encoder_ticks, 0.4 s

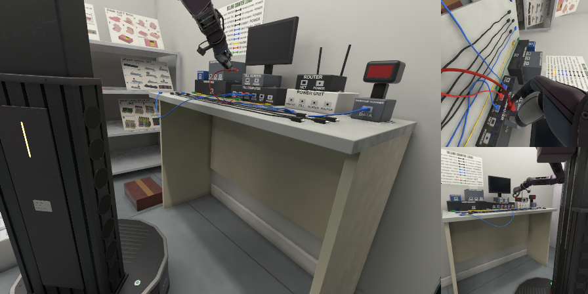R joints -52 33 35 128 17 -36 -23, 279 -456 987, 26 -66 -70, 94 34 3, 7, tips 12 26 104, 14 54 105, 5 38 52, -9 36 47, -18 35 43. Torso joints 811. Base. Camera -588 -476 939, 95 4 -31, 7 -100 6
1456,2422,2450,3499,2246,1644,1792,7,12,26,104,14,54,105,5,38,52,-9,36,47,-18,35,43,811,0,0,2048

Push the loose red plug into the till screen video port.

1519,2721,2327,3293,2451,1788,1756,0,14,42,98,16,39,100,5,38,52,-9,36,47,-18,34,43,811,0,0,2048
